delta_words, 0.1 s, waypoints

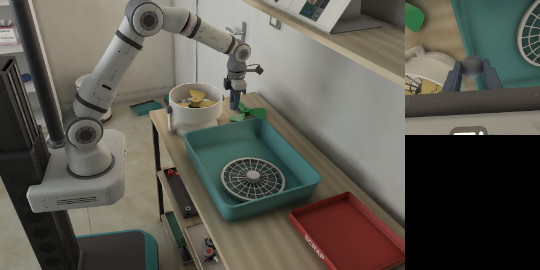R 136 678 1166, 0 100 0, 22 0 -98, 33. Base. Camera 866, 1 58 82, 100 -2 0

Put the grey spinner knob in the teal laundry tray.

R right 22 down 11 near 16 cw 4 close 32 B501500500
